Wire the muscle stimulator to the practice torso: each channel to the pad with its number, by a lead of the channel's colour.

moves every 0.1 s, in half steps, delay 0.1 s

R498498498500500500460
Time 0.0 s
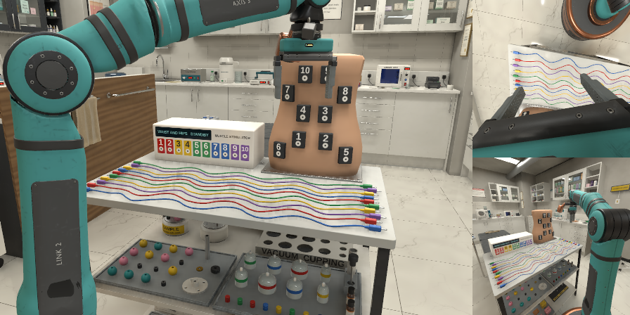C516 R540527462500600500400500490110

R479500513504496500460
R451506537508488501460
R420510559512482501460
R403512571516478503460
R396514579518476503500
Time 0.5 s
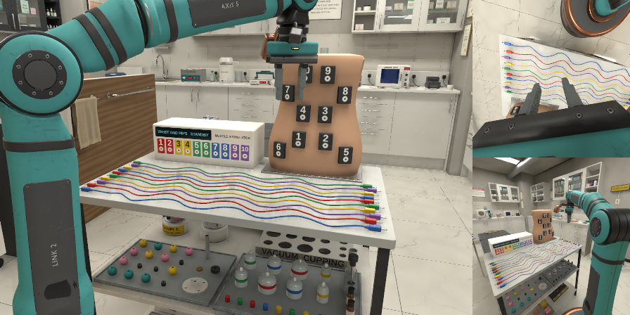C516 R531528469500600505402500483031

R394516581518474505500
R392516583518474505500
R392514583520474507500
R392514583520474507500
R390516581517474509500
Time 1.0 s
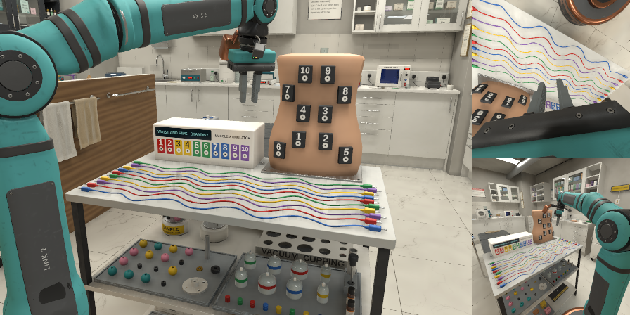C516 R507532489494598517407500463022

R390518581517474509500
R392520583517474509500
R396524585515474511500
R398530585515476511500
R400536585515476511500
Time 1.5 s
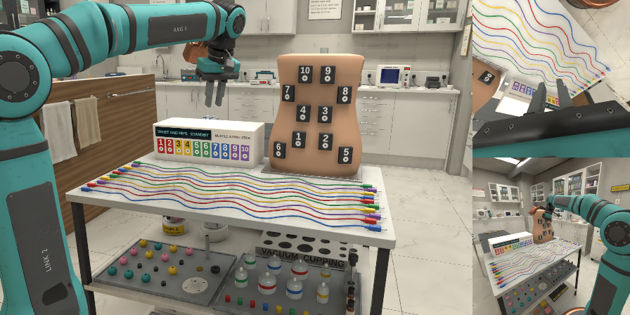C516 R483538508482595527417500445022

R402540583515476511500
R406546586513476511500
R412550586513478513500
R414556586511478513500
R418560585511480513500
